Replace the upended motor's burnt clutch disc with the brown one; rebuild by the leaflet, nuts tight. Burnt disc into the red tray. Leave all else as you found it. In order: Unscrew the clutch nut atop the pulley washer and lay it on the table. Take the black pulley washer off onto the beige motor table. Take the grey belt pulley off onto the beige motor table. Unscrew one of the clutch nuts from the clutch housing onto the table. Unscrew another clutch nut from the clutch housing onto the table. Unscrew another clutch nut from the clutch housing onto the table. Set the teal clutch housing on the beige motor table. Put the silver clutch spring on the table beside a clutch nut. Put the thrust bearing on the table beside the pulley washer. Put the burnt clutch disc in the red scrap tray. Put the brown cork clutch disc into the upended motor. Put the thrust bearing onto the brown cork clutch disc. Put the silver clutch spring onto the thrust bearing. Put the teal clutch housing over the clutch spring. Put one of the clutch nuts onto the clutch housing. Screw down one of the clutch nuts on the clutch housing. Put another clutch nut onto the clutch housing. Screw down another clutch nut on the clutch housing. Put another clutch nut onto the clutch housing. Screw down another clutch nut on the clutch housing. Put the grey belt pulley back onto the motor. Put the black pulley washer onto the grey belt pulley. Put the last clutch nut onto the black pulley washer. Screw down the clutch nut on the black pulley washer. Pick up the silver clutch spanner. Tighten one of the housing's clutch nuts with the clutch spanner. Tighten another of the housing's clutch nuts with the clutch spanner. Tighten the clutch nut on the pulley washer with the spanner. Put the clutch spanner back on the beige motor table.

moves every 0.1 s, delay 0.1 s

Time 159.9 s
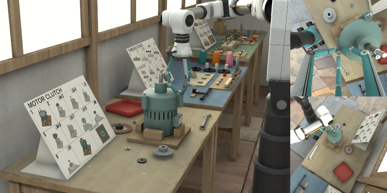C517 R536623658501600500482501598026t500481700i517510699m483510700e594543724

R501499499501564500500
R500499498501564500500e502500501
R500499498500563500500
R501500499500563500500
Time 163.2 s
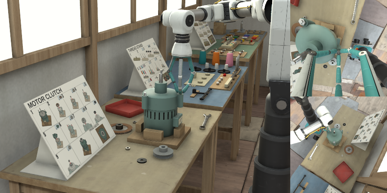C517 R536623658500600500584500446013t500487699i511506699m489507699e595547724

R501499498500434500500t500510497m514491494
R501499498500434500500i487493495
R501499499500433501500e504495502
R501499499500433501500
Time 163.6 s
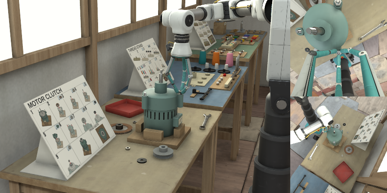C517 R536623658501600500597500524013t500487699i511506699m489507699e594546724

R501498499500433500500
R501499499500434500500
R500499499500434500500e502496501
R501499499500434500500
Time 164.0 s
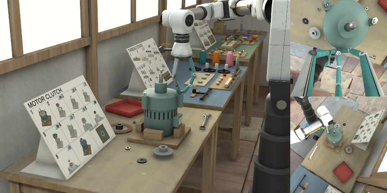C517 R536623658500600500548500588013t500487699i511507699m489506699e594545724

R500499499500433500500
R500499499500433500500
R501499499500434500500e503495502
R501499499500434500500
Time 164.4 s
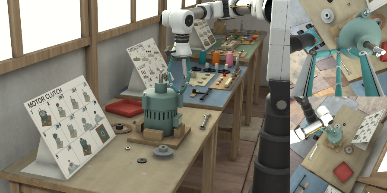C517 R536623658501600500469500595013t500487699i511506699m489506699e594544724

R500499499500434500500
R500499499500433500500
R500499499500433500500m513491495
R501499499500433500500e502494501
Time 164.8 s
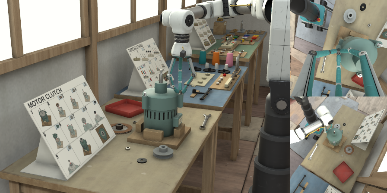C517 R536623658500600500415500552013t500487699i511506699m489506699e594542724

R501499499500434500500
R501498498500438500500
R500499498500456500500
hold
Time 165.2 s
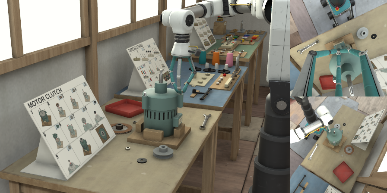C517 R536623658500600500406500465013t500487699i511506699m489507699e594541725

R500499499
R501499499t500508498i490497497m508492497
hold
hold
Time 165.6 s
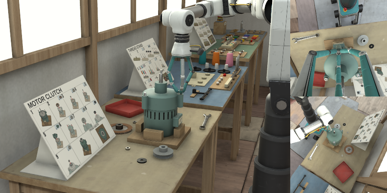C517 R536623658500600500415500447013t500487699i511506699m489507699e593541724

R500497499
R500494499
R500489499
R501487499
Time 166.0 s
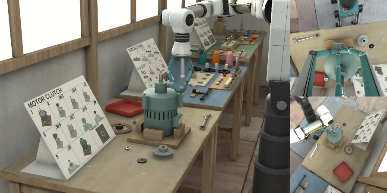C517 R536622658500600500415500447013t500487699i511507699m488506700e593540725

R501490498i491494497m510494496
hold
hold
hold
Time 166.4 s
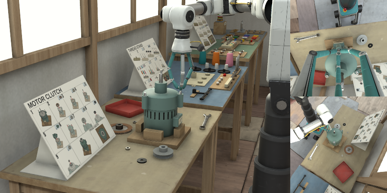C517 R536619658500600500415500447013t500487699i511507699m488506700e594539725

R501489499
R501480499
R499478498500501500500
R498484496500504500500
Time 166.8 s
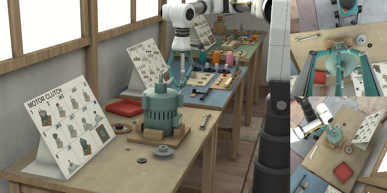C517 R536616658500600500415500447013t500487699i511507699m488506700e594538725

R493492492500509500500
R488498487500515500500
R483500482500519500500
R481500479500522500500
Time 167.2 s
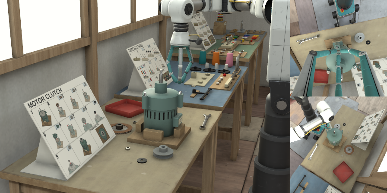C517 R534612656500600500410500456013t500487699i511507699m488506700e591537724

R480500478500523500500
R480500478500524501500e475500486
R479501478500524501500e475500485
R479501478500523501500e476501485
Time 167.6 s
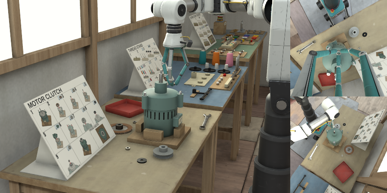C517 R527613649500600500402500482013t500487699i511507699m488506700e580538719

R480503478500523500500e477503486
R480505479500523500500
R480507480500524501500
R481509480500524501500
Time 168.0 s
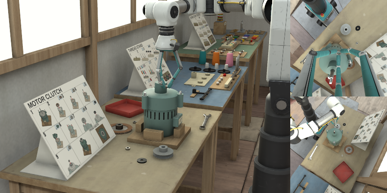C517 R520613643500600500400500507013t500487699i511507699m488506700e571538713

R483512481500524501500
R484515482500523500500
R484517483500523500500
R485519484500523500500t500507498i490495496m510495496
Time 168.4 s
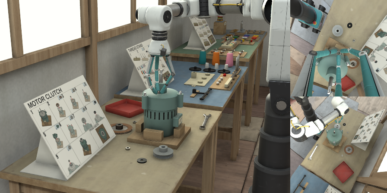C517 R512618636500600500408500540013t500487699i511507699m488506700e563541707

R486520485500524501500
R487522485500524501500
R487522486500524501500
R488523486500523501500
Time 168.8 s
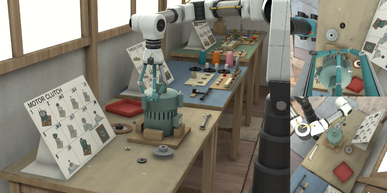C517 R507625631500600500424500565013t500487699i511507699m489507700e558545702

R489523487500523501500
R489524487500523501500
R489524487500524500500
R489524488500524500500
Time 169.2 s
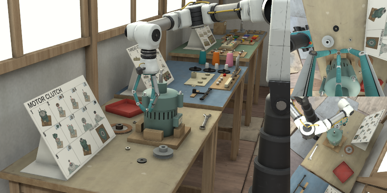C517 R502634626500600500445500584013t500487699i511507699m489507700e554551697

R490524489500524500500
R492524491500523501500
R494524493500523501500
R496524494500523501500i489495496m509493497
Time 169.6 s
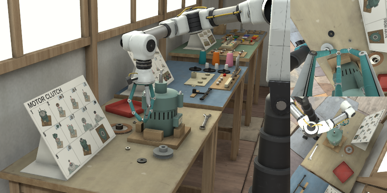C517 R498643623501600500472500596013t500487699i511507699m489507700e552556692

R497523495500523501500
R498524497500523500500
R499525498500521500500
R500528498500517500500
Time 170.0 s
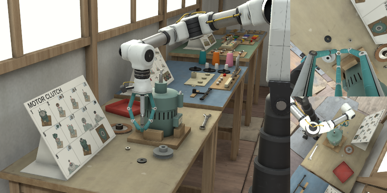C517 R497650621500600500497500600013t500487699i511507699m488506700e551562689

R500527498500511501500
R501526499
R501523499
R501523499
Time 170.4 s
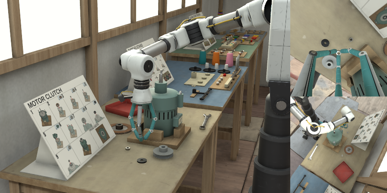C517 R496661621500600500517500599013t500487699i511507699m488506700e552567687

R501522499i490495496m510494496
R500521499
R501520499
R501518499
